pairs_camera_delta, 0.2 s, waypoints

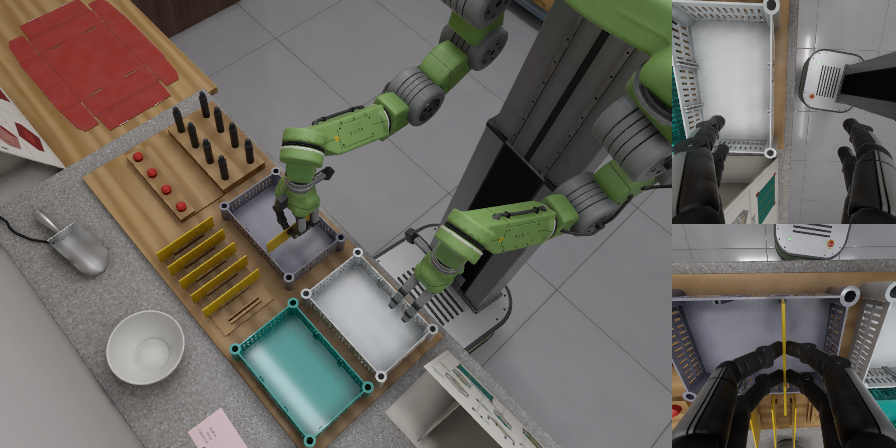R -90 1 1236, -12 55 82, 67 65 -34, 0, tips 18 -5 145, 18 6 146, -18 6 146, -18 -6 145. L 181 128 1142, -11 43 89, 74 -57 37, 126, tips 18 74 147, 18 -74 147, -18 -74 147, -18 74 147. Base. Camera 1184, 6 -48 -88

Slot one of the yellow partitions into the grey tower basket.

R: position x=-1 y=+5 z=+10 thumb thumb_x=+0 thumb_y=+28 thumb_z=-18 index index_x=+0 index_y=-38 index_z=-29 middle middle_x=+0 middle_y=-38 middle_z=-28 ring ring_x=+0 ring_y=+37 ring_z=-28 | L: position x=+0 y=+0 z=+0 | base forward=+0 left=+0 turn_left=+0.0
